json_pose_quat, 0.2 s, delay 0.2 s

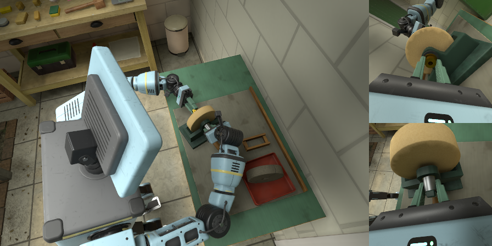R 509 141 975, -14 65 -75, 98 22 0, 27. L 481 265 979, 22 -97 0, -27 -6 -96, 27. Base. Camera 289 -301 1922, 11 47 -87, 94 -33 -6
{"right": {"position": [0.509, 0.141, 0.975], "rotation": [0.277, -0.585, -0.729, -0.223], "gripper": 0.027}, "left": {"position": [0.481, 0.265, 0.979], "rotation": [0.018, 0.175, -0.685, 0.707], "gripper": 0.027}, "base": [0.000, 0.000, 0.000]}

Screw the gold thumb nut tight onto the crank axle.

{"right": {"position": [0.508, 0.141, 0.976], "rotation": [0.277, -0.586, -0.728, -0.224], "gripper": 0.000}, "left": {"position": [0.481, 0.264, 0.980], "rotation": [0.089, 0.245, -0.667, 0.698], "gripper": 0.040}}
